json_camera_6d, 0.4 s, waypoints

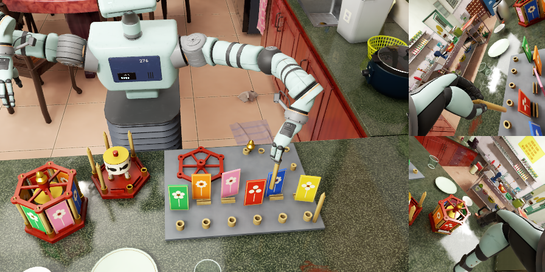R -575 -127 1137, 0 73 68, 8 68 -73, 81, tips 13 -10 103, 18 89 104, 3 90 105. L 211 60 1066, 1 73 68, 52 -59 62, 7, tips 13 -29 104, 18 -47 103, 4 -49 102. Base. Camera 1036, 0 -73 -68
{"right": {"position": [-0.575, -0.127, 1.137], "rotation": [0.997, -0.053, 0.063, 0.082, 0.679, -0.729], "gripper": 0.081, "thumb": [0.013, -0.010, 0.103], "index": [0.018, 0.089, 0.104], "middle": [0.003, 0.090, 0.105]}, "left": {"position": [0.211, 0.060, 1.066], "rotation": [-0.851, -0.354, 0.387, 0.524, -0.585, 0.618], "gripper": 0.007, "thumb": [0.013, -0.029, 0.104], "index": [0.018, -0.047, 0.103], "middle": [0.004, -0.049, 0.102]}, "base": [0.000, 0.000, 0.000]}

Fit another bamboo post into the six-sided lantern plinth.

{"right": {"position": [-0.575, -0.127, 1.137], "rotation": [0.997, -0.054, 0.062, 0.082, 0.680, -0.729], "gripper": 0.081, "thumb": [0.013, -0.010, 0.103], "index": [0.018, 0.089, 0.104], "middle": [0.003, 0.090, 0.105]}, "left": {"position": [0.105, 0.018, 1.051], "rotation": [-0.860, -0.345, 0.376, 0.511, -0.603, 0.613], "gripper": 0.000, "thumb": [0.013, -0.039, 0.101], "index": [0.018, -0.043, 0.101], "middle": [0.004, -0.045, 0.099]}, "base": [0.000, 0.000, 0.000]}
